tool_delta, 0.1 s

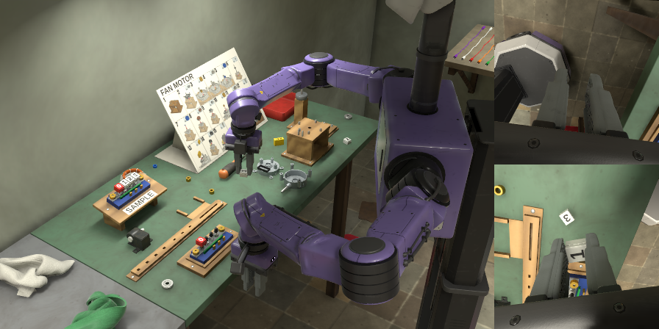R -18 946 1400, 0 100 1, 97 0 -23, 22. L 6 975 966, 0 100 0, -82 0 57, 22. Base. Camera 1916, -1 55 83, 100 1 0

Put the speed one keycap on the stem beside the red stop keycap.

R416475500501499518478 L500500500 B500500500
